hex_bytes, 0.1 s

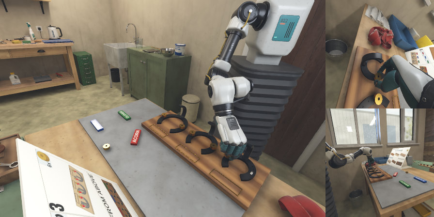R 248 390 386, 0 100 0, 29 0 -96, 10, tips 14 28 124, 15 63 126, 6 45 69, -10 42 62, -22 41 56. Base. Camera 447, 2 50 87, 100 -5 0

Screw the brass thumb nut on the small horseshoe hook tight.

800800800800800800D5F7F67EA80480B812805800800800800800800800800800800800800
